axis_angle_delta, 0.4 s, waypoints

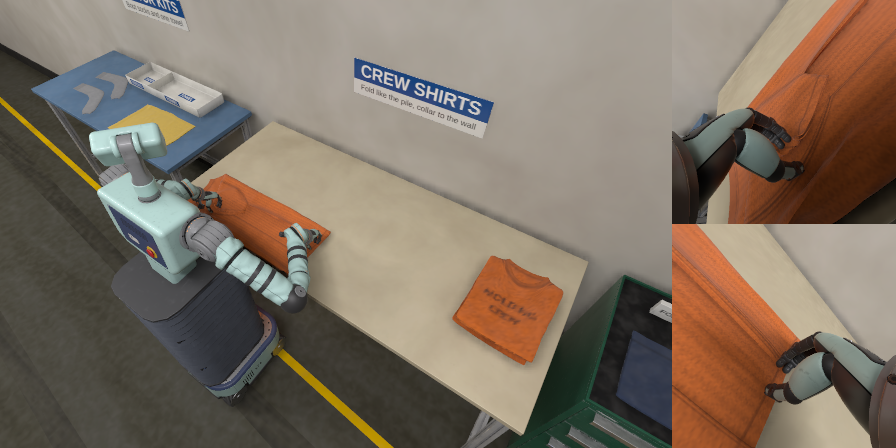R 404 -307 20, 0 0 -100, 100 -2 0, 26, tips 13 20 105, 18 59 105, 4 59 105. L 315 185 26, -7 0 -100, -100 1 7, 30, tips 13 -18 104, 18 -61 105, 3 -60 105. Base. Camera -301 -977 1317, 50 39 -77, 58 -82 -3

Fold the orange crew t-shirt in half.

right position: -1.7 -0.5 1.5; rotation: 0.35 0.77 0.54 0.1; gripper: 2.6; thumb: 0.0 0.0 0.0; index: 0.0 0.0 0.0; middle: 0.0 0.0 0.0
left position: -1.3 0.8 2.2; rotation: 0.04 1.00 -0.01 5.3; gripper: 3.1; thumb: 0.0 0.0 0.0; index: 0.0 0.0 0.0; middle: 0.0 0.0 0.0
base: 0.0 0.0 0.0
